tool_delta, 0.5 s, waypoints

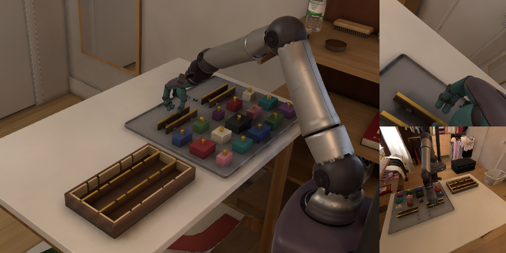R 0 823 1431, -1 100 -1, -79 0 62, 21, tips 15 29 124, 24 65 125, 6 64 125, -10 41 66, -21 39 60. Base. Camera 880, 3 53 85, 100 -6 0

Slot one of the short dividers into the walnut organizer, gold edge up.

R502500500500500500501i500499500m500500500l500500500 B501500500
